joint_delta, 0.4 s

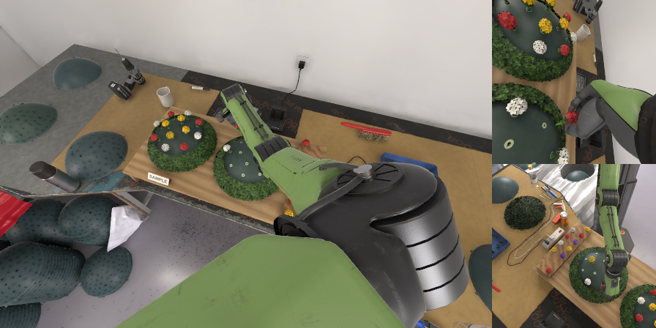R joints 38 13 51 -67 -16, 624 -330 258, -27 -30 -92, 96 4 -29, 23, tips 15 28 125, 24 65 125, 6 67 125, -10 40 64. Torso joints 925. Head -33 60. Camera 107 -36 940, 42 -27 -87, -54 -84 0

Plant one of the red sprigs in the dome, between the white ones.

R510490427541492496t500503500i500498500m500499500r500500500 E501500
